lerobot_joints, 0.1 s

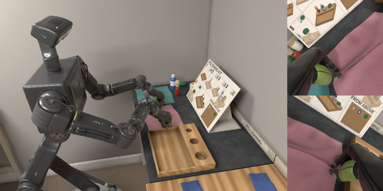R joints 57 -3 -82 71 22 -69 79, 510 142 16, -1 14 -99, 100 6 0, 0, tips 15 38 125, 16 53 126, 6 43 71, -10 41 63, -21 40 57. L joints 11 32 -4 101 25 -72 14, 497 341 16, 1 0 -100, -100 -7 -1, 0, tips 17 -39 125, 16 -54 126, 7 -43 71, -10 -40 63, -21 -39 57. Torso joints 440. Base. Camera 404 -964 880, 0 86 -51, 100 -3 -7
{"right_j1.pos": 57.2, "right_j2.pos": -3.1, "right_j3.pos": -82.4, "right_j4.pos": 71.2, "right_j5.pos": 22.4, "right_j6.pos": -69.4, "right_j7.pos": 78.9, "right_grip.pos": 0, "right_thumb_x.pos": 15.0, "right_thumb_y.pos": 38.3, "right_thumb_z.pos": 125.2, "right_index_x.pos": 16.4, "right_index_y.pos": 52.6, "right_index_z.pos": 125.9, "right_middle_x.pos": 6.2, "right_middle_y.pos": 43.3, "right_middle_z.pos": 71.0, "right_ring_x.pos": -9.8, "right_ring_y.pos": 40.6, "right_ring_z.pos": 63.4, "right_little_x.pos": -21.0, "right_little_y.pos": 39.8, "right_little_z.pos": 57.0, "left_j1.pos": 10.5, "left_j2.pos": 31.9, "left_j3.pos": -4.1, "left_j4.pos": 101.3, "left_j5.pos": 25.2, "left_j6.pos": -71.5, "left_j7.pos": 14.0, "left_grip.pos": 0, "left_thumb_x.pos": 16.5, "left_thumb_y.pos": -39.4, "left_thumb_z.pos": 125.4, "left_index_x.pos": 16.3, "left_index_y.pos": -53.7, "left_index_z.pos": 126.2, "left_middle_x.pos": 6.6, "left_middle_y.pos": -43.2, "left_middle_z.pos": 71.4, "left_ring_x.pos": -9.8, "left_ring_y.pos": -40.0, "left_ring_z.pos": 63.1, "left_little_x.pos": -20.8, "left_little_y.pos": -39.0, "left_little_z.pos": 56.6, "t1.pos": 440.1, "forward.pos": 0.0, "left.pos": 0.0, "turn_left.pos": 0.0}

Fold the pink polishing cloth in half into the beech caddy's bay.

{"right_j1.pos": 58.3, "right_j2.pos": -3.1, "right_j3.pos": -84.1, "right_j4.pos": 70.9, "right_j5.pos": 23.7, "right_j6.pos": -69.0, "right_j7.pos": 80.0, "right_grip.pos": 0, "right_thumb_x.pos": 16.0, "right_thumb_y.pos": 50.5, "right_thumb_z.pos": 121.4, "right_index_x.pos": 18.1, "right_index_y.pos": 41.0, "right_index_z.pos": 122.5, "right_middle_x.pos": 6.2, "right_middle_y.pos": 43.3, "right_middle_z.pos": 67.9, "right_ring_x.pos": -9.9, "right_ring_y.pos": 40.6, "right_ring_z.pos": 61.2, "right_little_x.pos": -20.5, "right_little_y.pos": 39.8, "right_little_z.pos": 55.1, "left_j1.pos": 10.4, "left_j2.pos": 32.0, "left_j3.pos": -4.1, "left_j4.pos": 100.9, "left_j5.pos": 25.2, "left_j6.pos": -71.6, "left_j7.pos": 13.9, "left_grip.pos": 0, "left_thumb_x.pos": 16.4, "left_thumb_y.pos": -52.6, "left_thumb_z.pos": 120.8, "left_index_x.pos": 18.4, "left_index_y.pos": -41.4, "left_index_z.pos": 122.0, "left_middle_x.pos": 6.6, "left_middle_y.pos": -43.2, "left_middle_z.pos": 68.4, "left_ring_x.pos": -9.8, "left_ring_y.pos": -40.1, "left_ring_z.pos": 60.9, "left_little_x.pos": -20.4, "left_little_y.pos": -39.2, "left_little_z.pos": 54.5, "t1.pos": 438.2, "forward.pos": 0.0, "left.pos": 0.0, "turn_left.pos": 0.0}
